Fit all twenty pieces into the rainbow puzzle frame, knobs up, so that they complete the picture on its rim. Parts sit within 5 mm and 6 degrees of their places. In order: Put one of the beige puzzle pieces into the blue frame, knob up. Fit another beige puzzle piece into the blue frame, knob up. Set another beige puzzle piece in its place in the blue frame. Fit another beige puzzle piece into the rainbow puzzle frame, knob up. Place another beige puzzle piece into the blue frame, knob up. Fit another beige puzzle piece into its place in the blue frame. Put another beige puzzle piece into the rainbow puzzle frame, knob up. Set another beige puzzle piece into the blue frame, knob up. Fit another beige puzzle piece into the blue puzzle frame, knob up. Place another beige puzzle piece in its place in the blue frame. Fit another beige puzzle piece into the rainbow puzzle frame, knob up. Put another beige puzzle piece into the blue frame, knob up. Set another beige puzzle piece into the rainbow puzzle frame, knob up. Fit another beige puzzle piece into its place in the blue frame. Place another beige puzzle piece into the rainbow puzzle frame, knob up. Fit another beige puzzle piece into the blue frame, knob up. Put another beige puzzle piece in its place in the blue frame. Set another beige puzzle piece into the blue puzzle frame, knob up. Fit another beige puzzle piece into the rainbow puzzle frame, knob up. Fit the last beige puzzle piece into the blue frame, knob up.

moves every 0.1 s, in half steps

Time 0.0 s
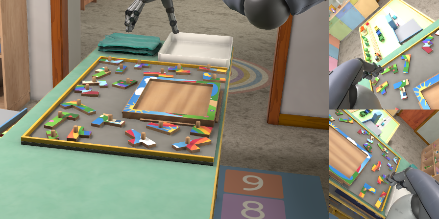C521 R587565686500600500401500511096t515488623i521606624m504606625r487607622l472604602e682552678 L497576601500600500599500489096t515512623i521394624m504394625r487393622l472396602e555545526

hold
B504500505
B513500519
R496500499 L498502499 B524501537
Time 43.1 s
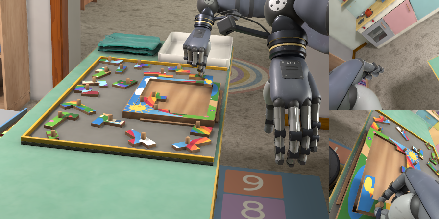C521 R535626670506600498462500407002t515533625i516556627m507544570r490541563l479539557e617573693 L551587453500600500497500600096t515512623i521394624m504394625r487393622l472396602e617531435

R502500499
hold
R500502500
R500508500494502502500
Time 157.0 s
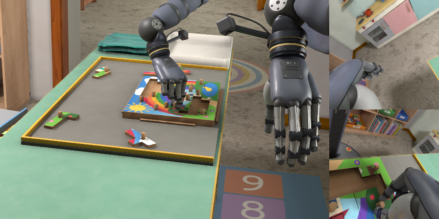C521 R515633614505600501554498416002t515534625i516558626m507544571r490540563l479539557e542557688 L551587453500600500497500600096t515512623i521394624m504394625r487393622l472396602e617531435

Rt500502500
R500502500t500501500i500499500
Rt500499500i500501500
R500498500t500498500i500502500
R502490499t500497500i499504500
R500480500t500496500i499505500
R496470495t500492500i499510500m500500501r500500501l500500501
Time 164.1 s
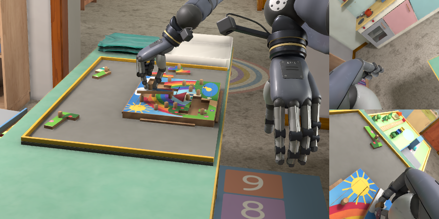C521 R496623624500600501400500493003t515533624i516556626m507544571r490541563l478539556e554556697 L551587453500600500497500600096t515512623i521394624m504394625r487393622l472396602e617531435

R502500535502538499500
R502500535500538500500
R501500533500538500500
R500500535502538499500
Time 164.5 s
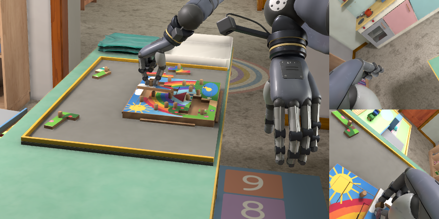C521 R496623632500600501402500522003t515533624i516556626m507544571r490541563l478539556e555556697 L551587453500600500497500600096t515512623i521394624m504394625r487393622l472396602e617531435

R502500535502538499500
R501500533500538500500
R499500534500538500500
R500500535502538499500
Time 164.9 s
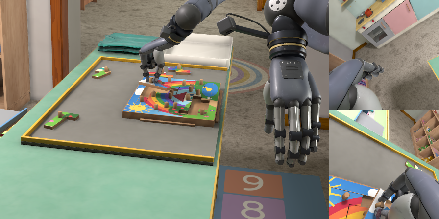C521 R496623639501600501413500549003t515533624i516556626m507544571r490541563l478539556e555558697 L551587453500600500497500600096t515512623i521394624m504394625r487393622l472396602e617531435

R502500535502538499500
R502500535500538500500
R502500535500538500500
R502498535502538499500e493500498
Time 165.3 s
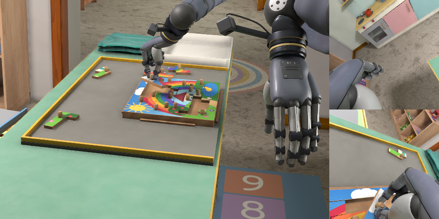C521 R496623647501600501431500572003t515533624i516556626m507544571r490541563l478539556e555559696 L551587453500600500497500600096t515512623i521394624m504394625r487393622l472396602e617531435

R502500535502538499500e493500496
R500500535500538500500
R499500534500538500500
R501500533500538500500
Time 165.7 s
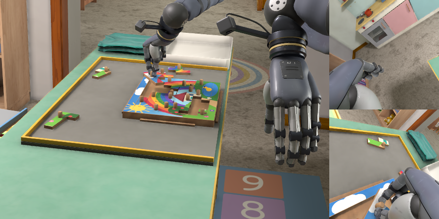C521 R496623654501600501452500588003t515533624i516556626m507544571r490541563l478539556e554559696 L551587453500600500497500600096t515512623i521394624m504394625r487393622l472396602e617531435

R502500535500538500500
R502500535502538499500
R502500535501538498500
R500500535499536498500
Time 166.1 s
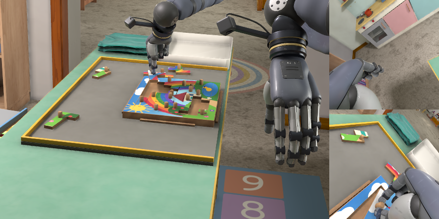C521 R497623663502600501483500598003t515533624i516556626m507544571r490541563l478539556e554560695 L551587453500600500497500600096t515512623i521394624m504394625r487393622l472396602e617531435

R501506533500534500500
R502510529500532500500
R501512518500522500500
R499512513502512499500
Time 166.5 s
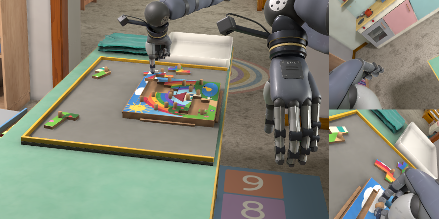C521 R497625669502600499505500600003t515533624i516556626m507544571r490541563l478539556e554561694 L551587453500600500497500600096t515512623i521394624m504394625r487393622l472396602e617531435

R500508506502506499500
hold
hold
R501508502501494502500
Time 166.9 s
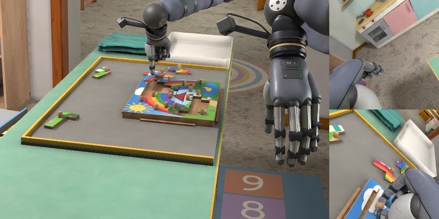C521 R497626669503600500508500600003t515533624i516556626m507544571r490541563l478539556e554562694 L551587453500600500497500600096t515512623i521394624m504394625r487393622l472396602e617531435

R501518502503488503500
R502520501
R500516500
R500512500e496498499
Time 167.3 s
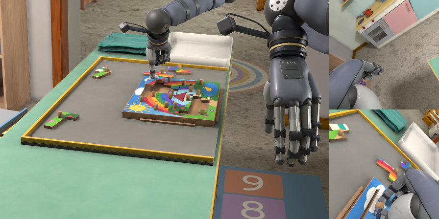C521 R497630670501600502503498600003t515533624i516556626m507544571r490541563l478539556e555563694 L551587453500600500497500600096t515512623i521394624m504394625r487393622l472396602e617531435

R500510500
R500508500
R500510500
R499510502
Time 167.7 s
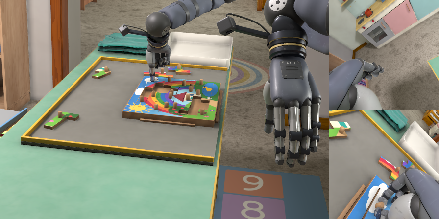C521 R497632670501600502503498600003t515533624i516556626m507544571r490541563l478539556e554563694 L551587453500600500497500600096t515512623i521394624m504394625r487393622l472396602e617531435

R499508504
hold
hold
hold
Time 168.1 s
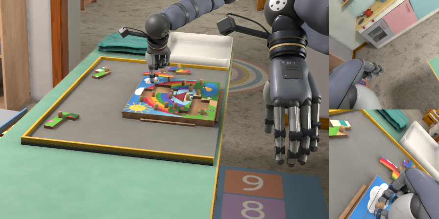C521 R497633670501600502503498600003t515532624i516556626m507544571r490541563l478539556e554563694 L551587453500600500497500600096t515512623i521394624m504394625r487393622l472396602e617531435

R498502501t500501500i500498499
Rt500499500i500499500
R500500500t500499500i500502500
R500498500t500498500i499503500
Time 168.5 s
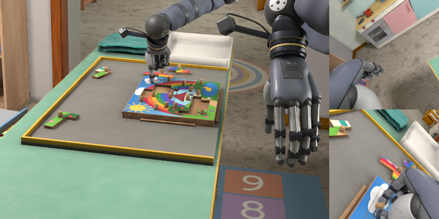C521 R496633670501600502503498600004t515531624i516556626m507544571r490541563l478539556e554563694 L551587453500600500497500600096t515512623i521394624m504394625r487393622l472396602e617531435

R500490500t500496500i499504500
R501478502t500492500i499511500m500500501r500500501l500500501
R502470506500502500500i499511499m500500502r500500502l500500502
R504466513500506500500t500497500
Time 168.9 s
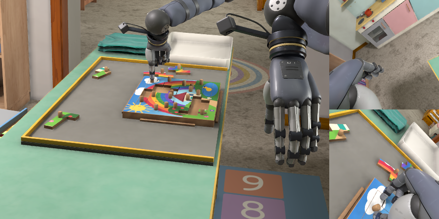C521 R497629671501600502503498600016t515524624i515566626m507544572r490541564l478539557e554561695 L551587453500600500497500600096t515512623i521394624m504394625r487393622l472396602e617531435

R509472531500512500500m499500502r500500502l501500502
R512482549500518500500i500501500
R516492564498526501500r500499501
R517498574499530502500t500501500
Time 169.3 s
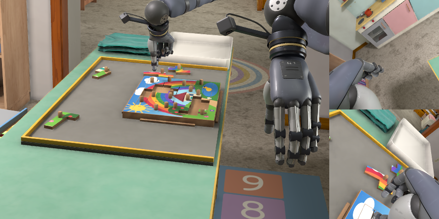C521 R499625680501600501517499599018t515524624i515569625m506544574r490541566l479539559e558556699 L551587453500600500497500600096t515512623i521394624m504394625r487393622l472396602e617531435

R518502578501530502500
R518506576500530500500
R517516572498528501500
R516522564498524501500
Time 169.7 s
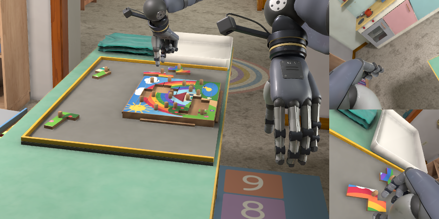C521 R503627697500600500538500592017t515525624i515569625m506544574r490540566l479539559e562551702 L551587453500600500497500600096t515512623i521394624m504394625r487393622l472396602e617531435

R511522547500518500500
R508518527500512500500
R503510512
hold
